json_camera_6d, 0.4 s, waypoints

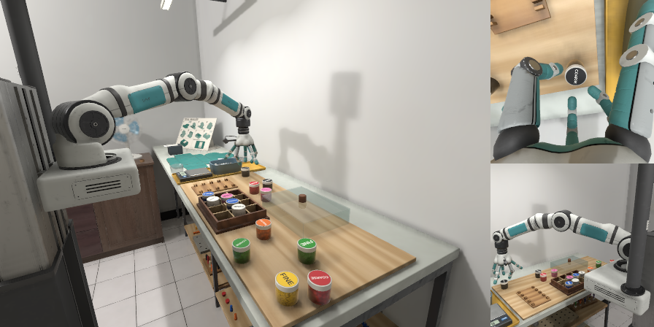R -3 -12 1260, 4 97 25, 66 -21 72, 58, tips 0 -37 146, 111 -36 130, 22 30 147, -22 30 147, -113 -37 129. Base. Camera 1264, -4 -97 -25
{"arm": {"position": [-0.003, -0.012, 1.260], "rotation": [-0.748, -0.136, 0.650, 0.663, -0.210, 0.719], "gripper": 0.058, "thumb": [0.000, -0.037, 0.146], "index": [0.111, -0.036, 0.130], "middle": [0.022, 0.030, 0.147], "ring": [-0.022, 0.030, 0.147], "little": [-0.113, -0.037, 0.129]}, "base": [0.000, 0.000, 0.000]}

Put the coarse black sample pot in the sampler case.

{"arm": {"position": [0.000, 0.001, 1.269], "rotation": [-0.748, -0.137, 0.649, 0.662, -0.217, 0.718], "gripper": 0.058, "thumb": [0.000, -0.038, 0.146], "index": [0.113, -0.037, 0.129], "middle": [0.022, 0.030, 0.147], "ring": [-0.022, 0.030, 0.147], "little": [-0.113, -0.036, 0.129]}, "base": [0.000, 0.000, 0.000]}
